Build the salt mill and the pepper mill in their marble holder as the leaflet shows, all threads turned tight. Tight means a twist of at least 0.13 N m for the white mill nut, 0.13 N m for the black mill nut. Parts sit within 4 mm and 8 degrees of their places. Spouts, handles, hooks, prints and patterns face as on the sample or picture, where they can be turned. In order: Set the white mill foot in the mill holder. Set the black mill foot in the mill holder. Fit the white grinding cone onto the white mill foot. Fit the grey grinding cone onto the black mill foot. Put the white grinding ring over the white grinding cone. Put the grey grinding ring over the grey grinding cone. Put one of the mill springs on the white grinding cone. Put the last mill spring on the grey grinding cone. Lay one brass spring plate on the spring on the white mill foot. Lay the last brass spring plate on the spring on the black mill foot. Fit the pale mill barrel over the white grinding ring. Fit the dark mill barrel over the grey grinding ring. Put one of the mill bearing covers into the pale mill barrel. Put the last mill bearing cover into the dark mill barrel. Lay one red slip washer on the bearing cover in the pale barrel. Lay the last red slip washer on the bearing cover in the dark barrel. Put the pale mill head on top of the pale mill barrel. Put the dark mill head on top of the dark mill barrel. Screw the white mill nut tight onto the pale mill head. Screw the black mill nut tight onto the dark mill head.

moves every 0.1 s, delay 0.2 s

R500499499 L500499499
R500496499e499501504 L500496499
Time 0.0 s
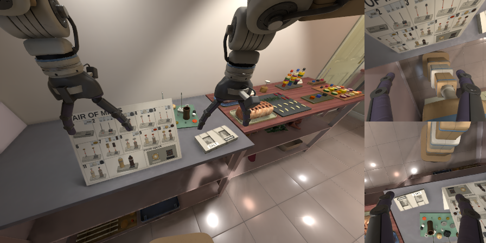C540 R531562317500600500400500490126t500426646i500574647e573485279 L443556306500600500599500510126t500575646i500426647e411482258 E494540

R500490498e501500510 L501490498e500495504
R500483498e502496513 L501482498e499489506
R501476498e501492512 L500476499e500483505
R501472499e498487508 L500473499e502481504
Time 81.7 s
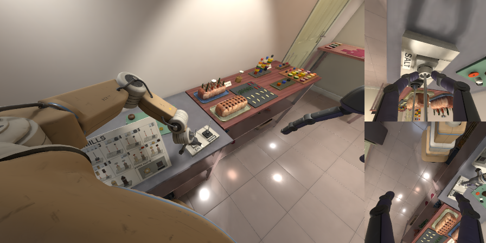C549 R579559283500600500414500550126t500426646i500574647e596487231 L515652344529585544416500555023t500520645i500480646e454557331 E530548

L499491498t500503499i500496500e503493501
L498485497
L496477493500502501500t500502500
L492468489500503501500t500502500i500498500
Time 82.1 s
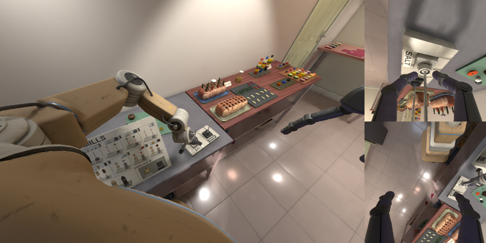C549 R579559283500600500414500550126t500426646i500574647e596487231 L515649344529585544416501555032t500524645i500476646e454554332 E530548

L488459486500505501500t500502501
L485453484499506501500t500503501i500498500e487467506
L483449485499506501500e485463506
L482448488499506501500i500498500e482461503
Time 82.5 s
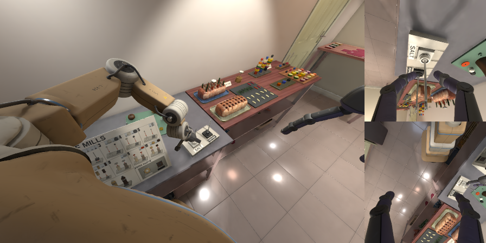C549 R579559283500600500414500550126t500426646i500574647e596487231 L511632339532585541420500561036t500527646i500474646e449543335 E530548

L479447493499507502500t500501500
L478449499499507502500t500501500
L475453510498508502500
L473459521498508502500t500501500i500499500
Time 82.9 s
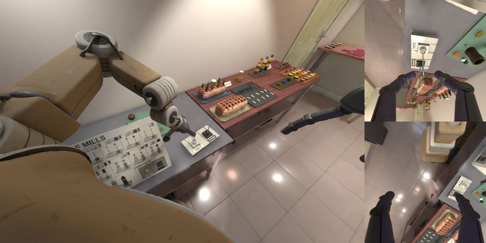C549 R579558283500600500414500550126t500426646i500574647e596487231 L503613336534586538426500567039t500528646i500472646e441530335 E530548

L472470534499508502500
L473480542499508502500
L471487544499508501500e461503486
L467488543499508501500e466503486
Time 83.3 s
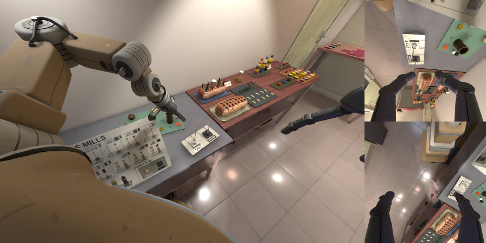C549 R579558283500600500414500550126t500426646i500574647e596487231 L491598349536588531436500577041t500529646i500471646e414524330 E530548

L460489535500508502500
L454489526500509502500
L450489515500509502500
L447491507500508502500
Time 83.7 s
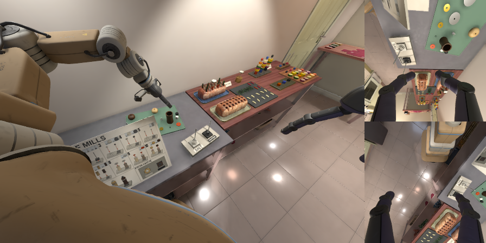C549 R579559283500600500414500550126t500426646i500574647e596487231 L474593365539589525446500584041t500529646i500471646e399526323 E530548

L449502501500508502500
L450514500499508502500
L454526501499508502500
L459533502500508503500
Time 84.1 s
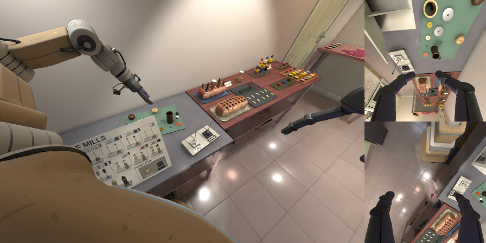C549 R579558283500600500414500550126t500426646i500574647e597488231 L452595368540590519457500590041t500529646i500471646e388531315 E530548

L463538503500508503500
L466541503500508502500
L468543504500508502500
L470544505500508502500
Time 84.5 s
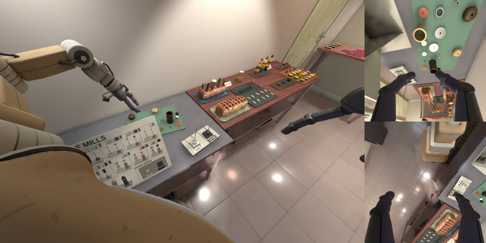C549 R580559283500600500414500550126t500426646i500574647e597488231 L437609369539591514466501594041t500529646i500471646e385535312 E530548

L472544505501507502500
L473545505501507502500
L473547505500507502500
L476546505500506501500
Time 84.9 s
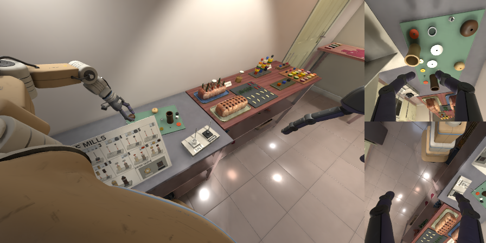C549 R580559283500600500414500550126t500426646i500574647e597488231 L422632372539592508479500598041t500529646i500471646e389540316 E530548

L480540504501505501500
L485531503501503501500
L490521501501502501500
L495511500
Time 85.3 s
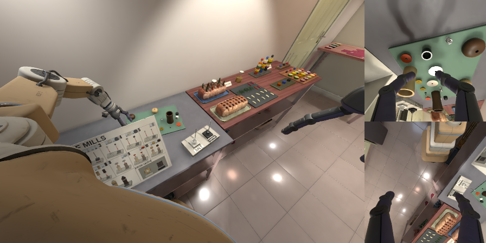C549 R580559283500600500414500550126t500426646i500574647e597488230 L414648374538592504487501599041t500529646i500471646e397548321 E530548

L498503499
hold
hold
hold
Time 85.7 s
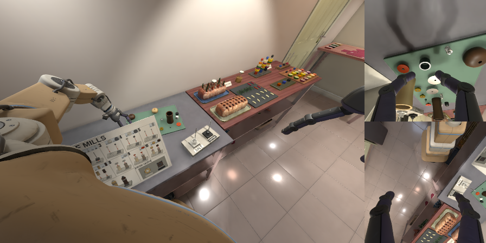C549 R580558283500600500414500550126t500426646i500574647e597488231 L411653375538593504488500599041t500529646i500471646e402555323 E530548

hold
hold
L502497497
hold
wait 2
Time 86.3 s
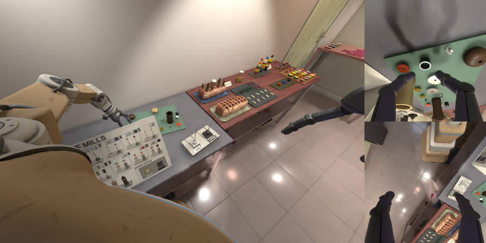C549 R580559283500600500414500550126t500426646i500574647e597488231 L412653375538593505488500599041t500529646i500471646e401554323 E530548

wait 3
L500501498
L500505498
L501509498500500501500
L501512498
L501510498
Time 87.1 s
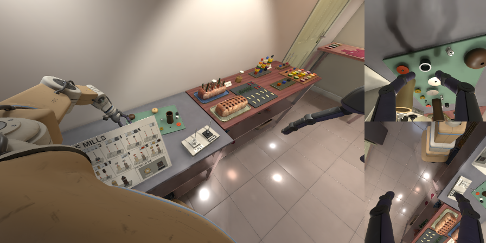C549 R580558283500600500414500550126t500426646i500574647e597488231 L412656375537593504488500599041t500529646i500471646e403557323 E530548

L501506498t500495500i500505500
L500502498
L500501498t500495500i500505500
Lt500495500i500505500
